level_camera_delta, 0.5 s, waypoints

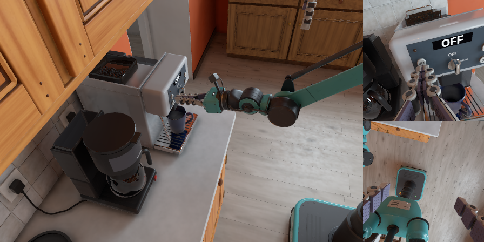R 354 446 843, 0 100 0, 31 0 95, 116. L -53 676 759, -88 26 39, 41 0 91, 0. Camera 952, -5 72 69, 100 7 0

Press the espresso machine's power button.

R500500500 L484500506500500500500
